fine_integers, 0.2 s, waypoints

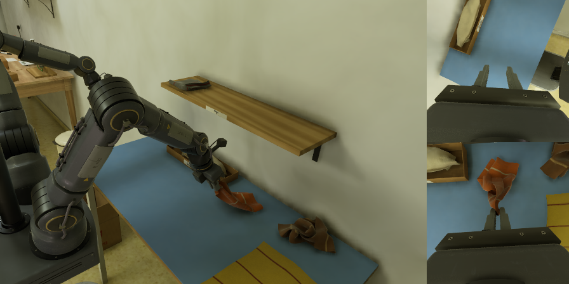R 527 -285 141, 44 0 -90, 4 -100 2, 9. L 426 217 241, 31 -43 -85, -93 -31 -19, 39. Base. Camera -74 -911 784, 60 64 -48, 75 -66 6
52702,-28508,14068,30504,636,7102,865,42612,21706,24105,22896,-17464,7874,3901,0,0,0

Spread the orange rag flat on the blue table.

50809,-25967,17977,30376,1004,7542,522,42627,21700,24116,22901,-17466,7876,3954,1,3,0
